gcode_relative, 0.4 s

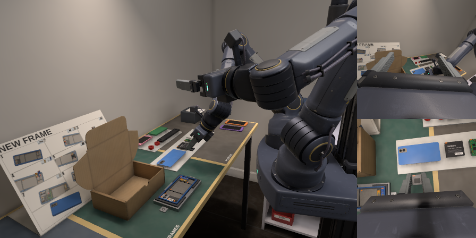R 456 -21 100, 57 -14 -81, -24 -97 0, 24. L 349 315 448, 69 -72 -7, -71 -70 10, 110. Camera 243 918 549, 26 -91 -32, -97 -26 -4

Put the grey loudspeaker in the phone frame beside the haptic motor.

T1 G91 G1 X-18.3 Y92.1 Z-14.6 A-0.1 B0.0 C-0.3 S21.0
T2 G91 G1 X0.0 Y0.4 Z-0.1
